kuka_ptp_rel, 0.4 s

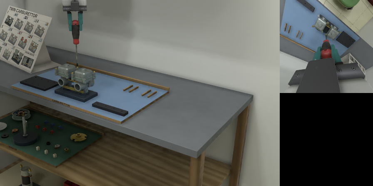R joints -62 81 86 127 -85 -98 71, 654 -1 304, 0 0 -100, -69 72 0, 31. Torso joints 595. Base. Camera -581 -1080 705, 78 48 -39, 53 -85 2

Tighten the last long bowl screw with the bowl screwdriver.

PTP_REL {A1 0.20, A2 0.38, A3 0.53, A4 -0.25, A5 -0.02, A6 0.62, A7 -49.25}
GRIP(21.6)
SET_torso({t1 1.1})
